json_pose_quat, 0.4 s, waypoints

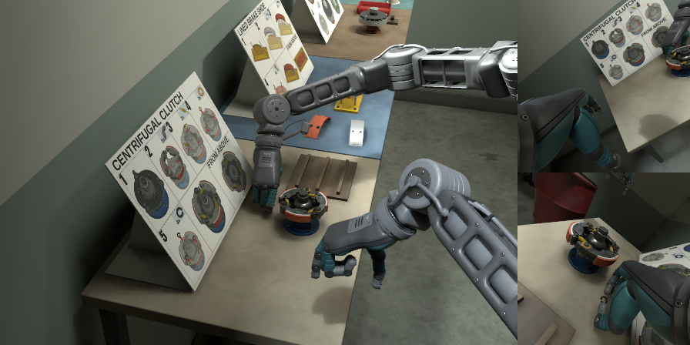R 551 -296 -4, 0 0 -100, 21 98 0, 9, tips 17 30 106, 18 64 108, 6 43 75, -10 40 66. L 469 118 159, 0 0 -100, -95 30 0, 56, tips 15 2 124, 15 -95 126, 6 -43 74, -10 -40 66. Base. Camera 656 793 802, -6 -84 -55, -100 7 1
{"right": {"position": [0.551, -0.296, -0.004], "rotation": [0.001, -0.105, -0.995, 0.000], "gripper": 0.009, "thumb": [0.017, 0.030, 0.106], "index": [0.018, 0.064, 0.108], "middle": [0.006, 0.043, 0.075], "ring": [-0.010, 0.040, 0.066]}, "left": {"position": [0.469, 0.118, 0.159], "rotation": [0.001, -0.592, 0.806, 0.002], "gripper": 0.056, "thumb": [0.015, 0.002, 0.124], "index": [0.015, -0.095, 0.126], "middle": [0.006, -0.043, 0.074], "ring": [-0.010, -0.040, 0.066]}, "base": [0.000, 0.000, 0.000]}

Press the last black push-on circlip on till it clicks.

{"right": {"position": [0.551, -0.296, -0.006], "gripper": 0.002, "thumb": [0.017, 0.035, 0.106], "index": [0.018, 0.060, 0.108], "middle": [0.007, 0.043, 0.074]}, "left": {"middle": [0.006, -0.044, 0.074]}}
